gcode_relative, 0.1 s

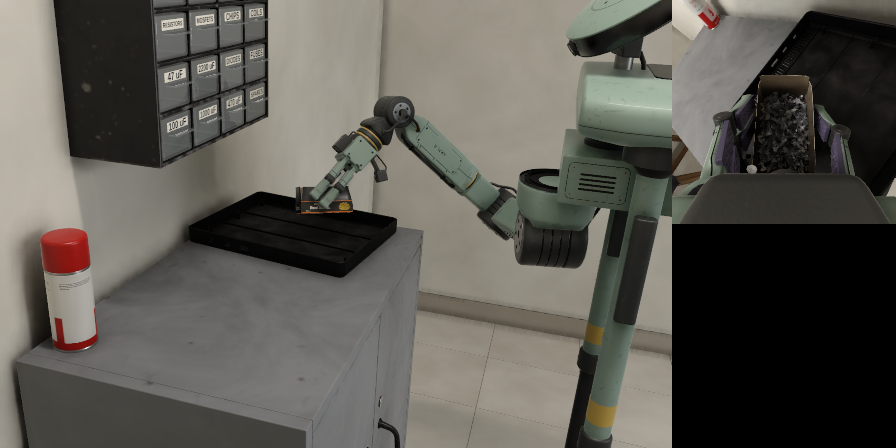R 691 -74 98, 48 58 -66, 50 -80 -34, 72. Camera 248 1203 558, 28 -89 -36, -95 -31 3

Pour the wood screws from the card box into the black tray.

G91 G1 X-0.3 Y0.2 Z-0.5 A0.0 B0.0 C0.0 S59.9
